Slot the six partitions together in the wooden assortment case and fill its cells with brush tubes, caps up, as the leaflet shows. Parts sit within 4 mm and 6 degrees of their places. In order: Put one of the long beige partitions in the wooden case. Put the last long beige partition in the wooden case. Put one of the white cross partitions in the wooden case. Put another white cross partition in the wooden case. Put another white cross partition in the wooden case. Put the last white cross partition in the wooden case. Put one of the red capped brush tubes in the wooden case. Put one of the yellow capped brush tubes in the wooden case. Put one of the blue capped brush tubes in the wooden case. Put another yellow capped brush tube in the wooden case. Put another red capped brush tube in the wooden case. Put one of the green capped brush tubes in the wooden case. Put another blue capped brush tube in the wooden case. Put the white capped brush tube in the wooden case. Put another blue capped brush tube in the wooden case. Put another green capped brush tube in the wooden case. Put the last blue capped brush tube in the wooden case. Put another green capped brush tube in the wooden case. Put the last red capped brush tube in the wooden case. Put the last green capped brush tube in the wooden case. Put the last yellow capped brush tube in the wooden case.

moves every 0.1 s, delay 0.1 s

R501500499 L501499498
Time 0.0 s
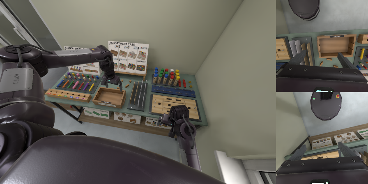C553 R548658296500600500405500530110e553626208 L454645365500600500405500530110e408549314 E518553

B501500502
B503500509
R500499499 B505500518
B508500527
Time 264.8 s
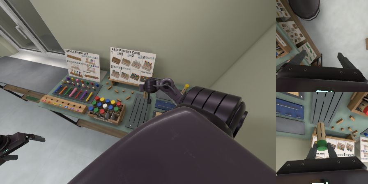C554 R509643357492582556401500486035e581614277 L361645261500600500425500434110e381548195 E459554

R450501476500491501500e491502528
R450500476500491501500e484505529
R449500476500490501500
R449500475500490500500
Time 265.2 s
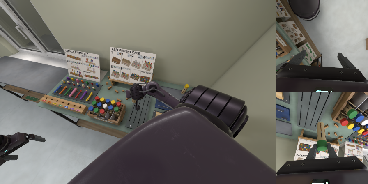C554 R486643346484582555404500472035e575614290 L362645261500600500425500434110e381548194 E459554

R450500475499490500500
R449500475499490501500
R449500475500491501500
R450500476500491500500
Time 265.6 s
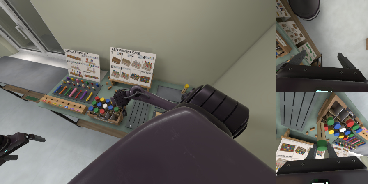C554 R466644337478583552408500460035e565617297 L362645260500600500425500434110e381548194 E459554

R452499476500492500500
R458499479500494501500
R466499483
R479500488499498501500
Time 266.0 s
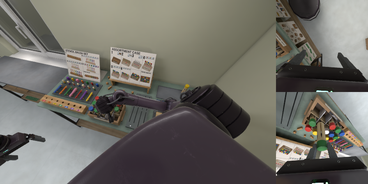C554 R444644326473582550413500451035e544617305 L362645260500600500425500434110e382548194 E459554

R490499494
R498499498
hold
hold
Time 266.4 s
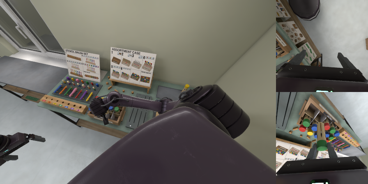C554 R441644325472583549413500450035e542617305 L362645260500600500425500434110e381548194 E459554

hold
hold
R501499499
R501503499
R502511500
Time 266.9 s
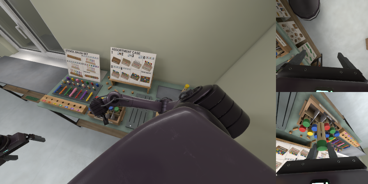C554 R441645324472583549413500450035e542617306 L362645260500600500425500434110e381548194 E459554

R502523500
R501535500499500499500
R501544500e495481527
R501549499
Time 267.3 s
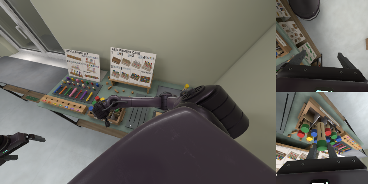C554 R440660324473583548413500450035e542611316 L362645260500600500425500434110e381548194 E459554

R503546500
R503539500
R502527500
R502515499
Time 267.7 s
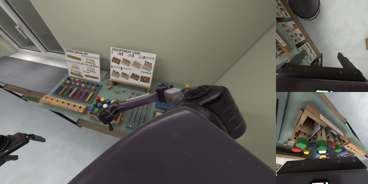C554 R441677325473583548413500450035e539605322 L362645260500600500425500434110e381548194 E459554

R502506499
R501502499
hold
hold
R501500500500500500510
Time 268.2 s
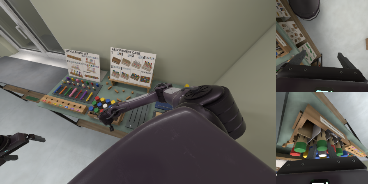C554 R441679325473583548413500450035e538605323 L362645260500600500425500434110e381548194 E459554

R501500500500501500507
hold
R502500500500500501500
hold
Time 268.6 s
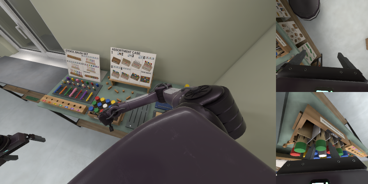C554 R441679324473583548413501451044e538606322 L362645260500600500425500434110e381548194 E459554

hold
hold
hold
hold
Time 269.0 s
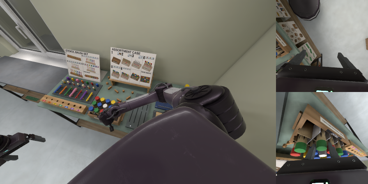C554 R441679325473583548413500450042e538605322 L362645260500600500425500434110e381548194 E459554

hold
hold
R502500500
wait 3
R501491500
R501481500
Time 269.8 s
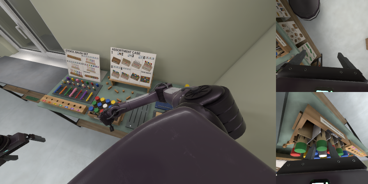C554 R441678325472583548413500450042e539605322 L362645260500600500425500434110e381548194 E459554

R503468500
R505457502
R511452507500500500500
R520453512
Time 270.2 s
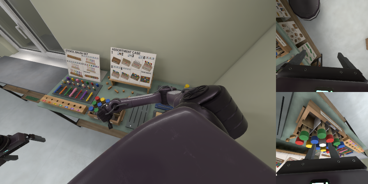C554 R443660326472583548413500450042e545610317 L362645260500600500425500434110e381548194 E459554

R530460519e520520469
R537468524e520518466
R542477528500502500500
R545485529
